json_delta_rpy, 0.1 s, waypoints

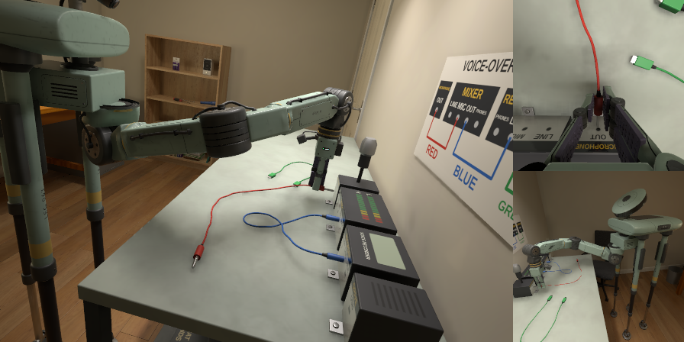R 805 36 55, 0 0 -100, 25 97 0, 14. Base. Camera 533 -769 381, 10 93 -36, 99 -5 14

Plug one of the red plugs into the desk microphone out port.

{"arm": {"position": {"x": 6.3, "y": -1.3, "z": 0.2}, "rotation": {"roll": 0.1, "pitch": 0.0, "yaw": -0.4}, "grip": 0.00}, "base": {"forward": -0.7, "left": -0.2, "turn_left": 0.0}}
